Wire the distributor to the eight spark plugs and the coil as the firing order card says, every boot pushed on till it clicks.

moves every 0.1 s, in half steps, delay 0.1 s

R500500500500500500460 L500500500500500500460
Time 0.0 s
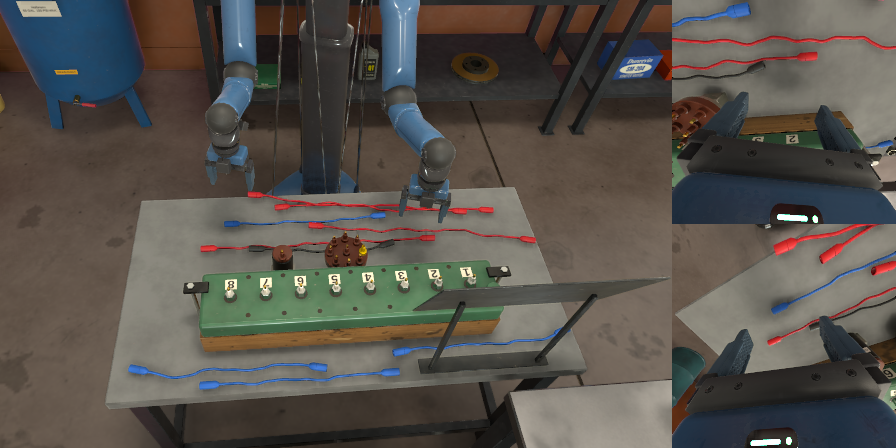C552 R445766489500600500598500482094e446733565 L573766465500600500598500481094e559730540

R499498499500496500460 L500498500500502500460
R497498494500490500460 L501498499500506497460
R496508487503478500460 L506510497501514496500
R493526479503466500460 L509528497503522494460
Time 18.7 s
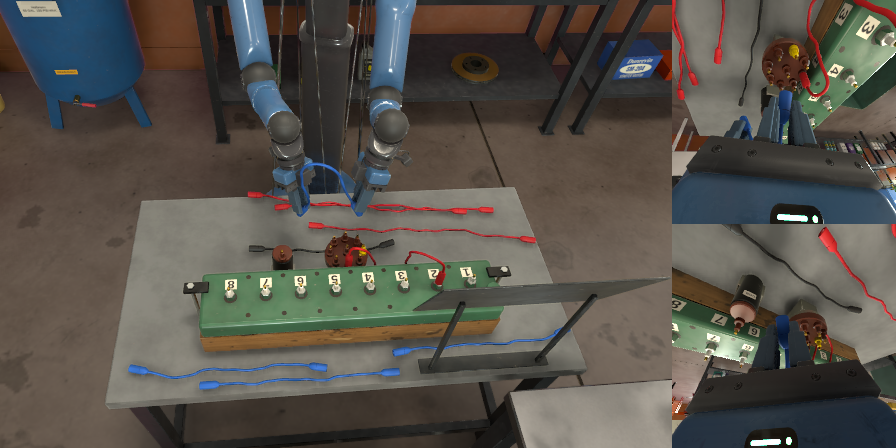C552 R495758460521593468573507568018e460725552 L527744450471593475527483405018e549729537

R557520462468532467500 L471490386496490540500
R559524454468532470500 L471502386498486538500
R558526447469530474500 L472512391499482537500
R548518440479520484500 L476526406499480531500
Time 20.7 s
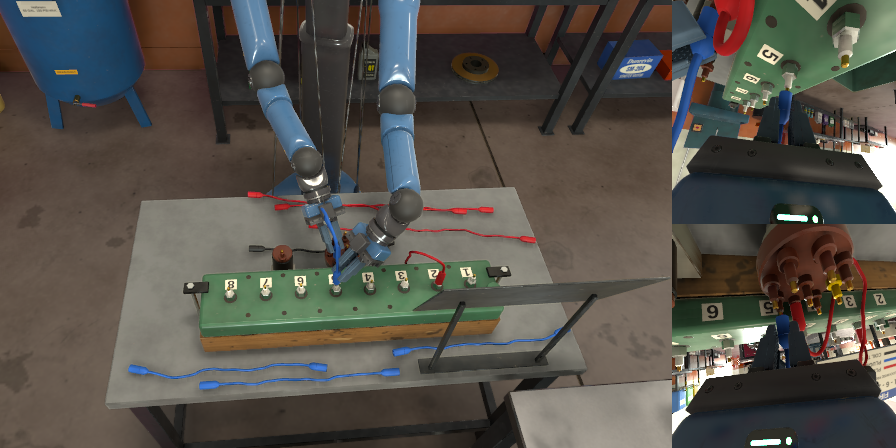C552 R516768437534568435591494542018e466722548 L516757411440572466550501413018e552709510

R503524500 L501524499
R501526501 L500526500
R501530501 L500528503
R501538501 L501534501
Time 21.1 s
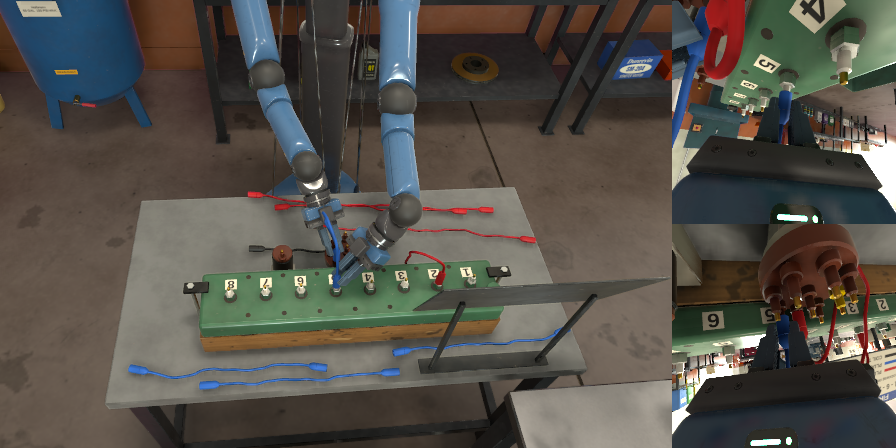C552 R516772437534567434591495542018e467721548 L517762410439571464550500414018e552708509

R500538500 L501536501
R500544500 L504540501
R499548501 L504544501
R497552500 L504546499
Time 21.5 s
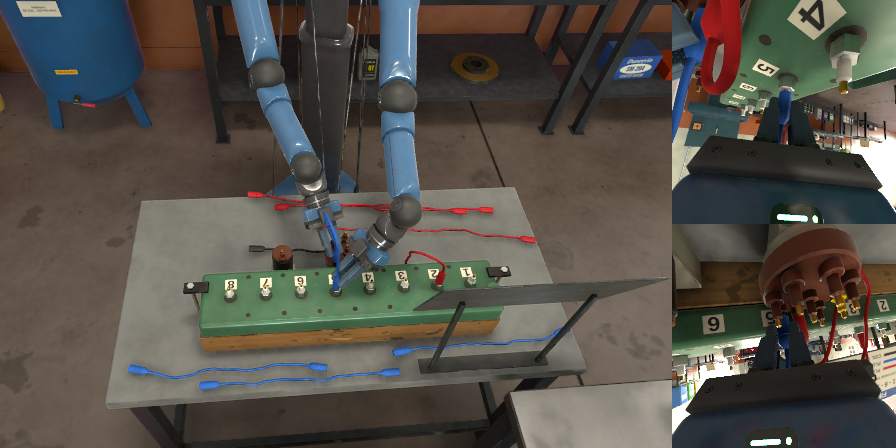C552 R516773437535565432591495542018e466721548 L517762410438569463550499414018e553707509

R497554500 L504546499
R496554501 L506546500
L507548499
R496550501
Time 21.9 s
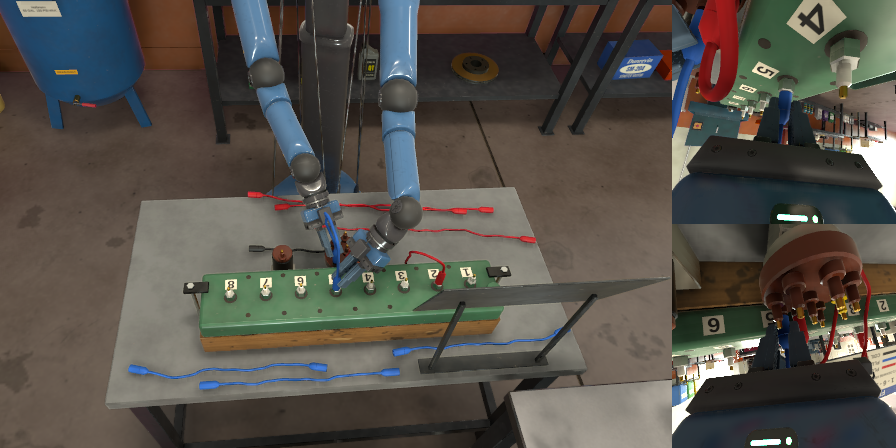C552 R516773437535564432591495542018e466721548 L517763410437569464550500413018e553705507

hold
hold
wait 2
R500526500513500504510 L506530500507500493511
R501506499513500504506 L501514501
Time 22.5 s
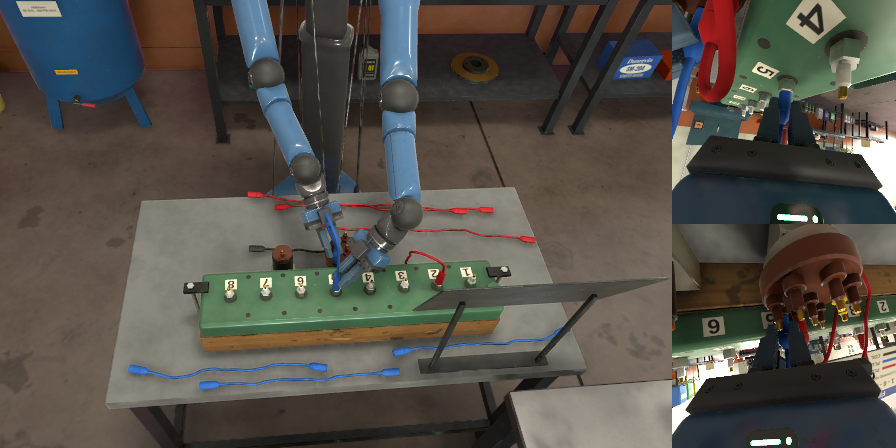C552 R516774437535564432591495542018e466721548 L517763410437569464550500413018e553705507

R501502499 L503510503
L503508503
R501494504 L503500506
R497490511 L507486507501498496500
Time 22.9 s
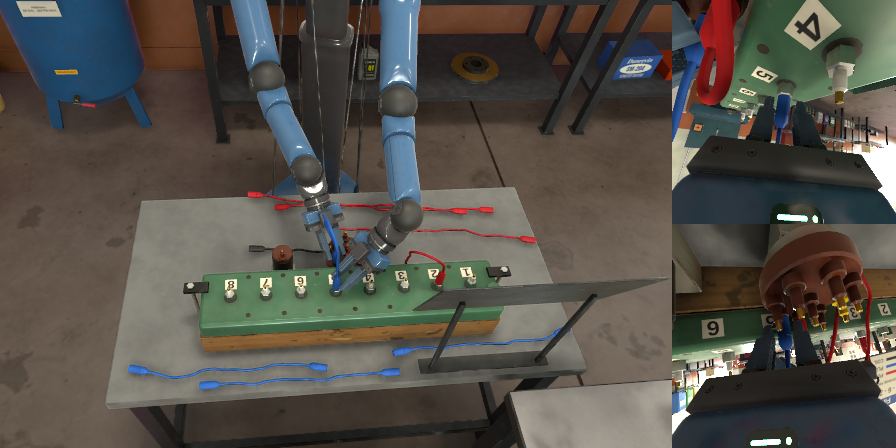C552 R516774436534568435591494542028e467722548 L517765410438571466550502413029e553708509

R491484517 L520478512503492494500
R488480520500500500512 L529468513506484494508
R485474525 L537466512513468490500
R484468535 L541468508519452485500
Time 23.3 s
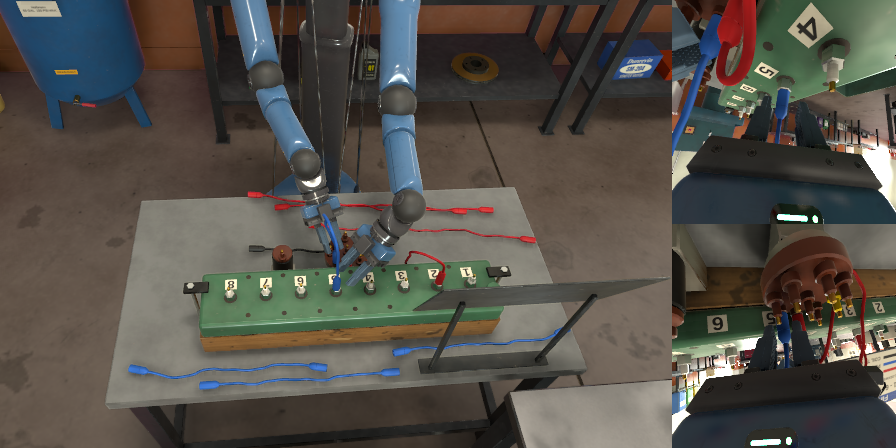C552 R515771439534568436591494542024e465724551 L521760413443574464555502417037e553712513

R481468541 L535472505522442485500
R478472543 L530478502523440486500
R468478547501504501500 L527484502527440488500
R457484550504510501500 L524484502528440492500
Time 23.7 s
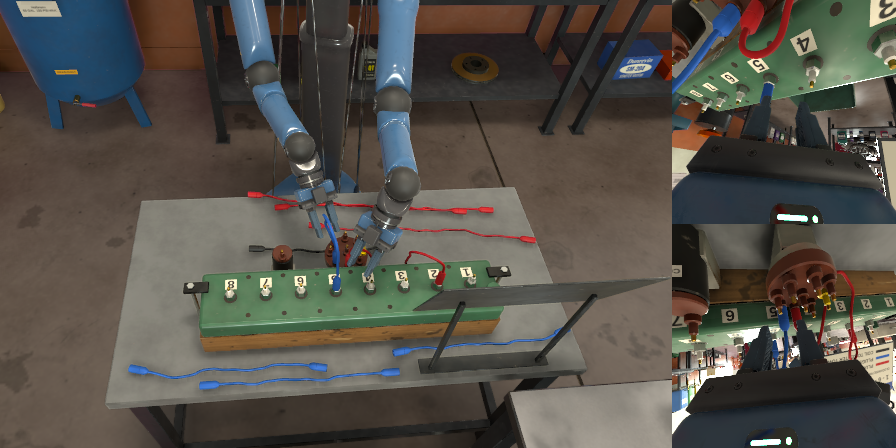C552 R510763449534569435591494541036e460731563 L530753414471587459587506451037e549715516

R448488547506514503500 L524482502528438495500
R444488543507514504500 L524482502528438498500
R441486543508516506500 L523480503527438499500
R441486543508518506500 L521478505527438502500
